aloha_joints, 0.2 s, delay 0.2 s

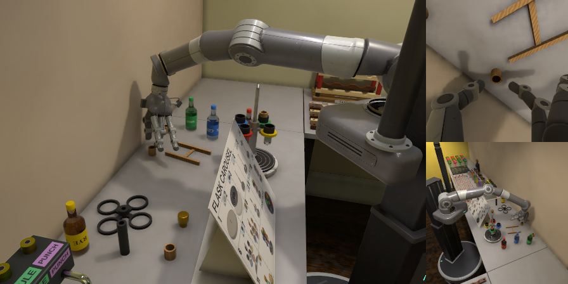R joints -52 81 -44 46 40 79 161, 639 493 70, -7 20 -98, -98 -18 4, 50, tips 0 -38 176, 30 125 157, 0 35 178, -30 124 157. Torso joints 840. Base. Camera -480 758 660, 80 -37 -47, -40 -91 3
[-0.913, 1.420, -0.773, 0.804, 0.698, 1.378, 2.814, 0.33, 0.000, -0.038, 0.176, 0.030, 0.125, 0.157, 0.000, 0.035, 0.178, -0.030, 0.124, 0.157, 0.840, 0.000, 0.000, 0.000]

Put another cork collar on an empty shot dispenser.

[-0.904, 1.472, -0.761, 0.763, 0.719, 1.337, 2.841, 0.32, 0.000, -0.038, 0.176, 0.030, 0.124, 0.157, 0.000, 0.036, 0.178, -0.030, 0.124, 0.157, 0.840, 0.000, 0.000, 0.000]
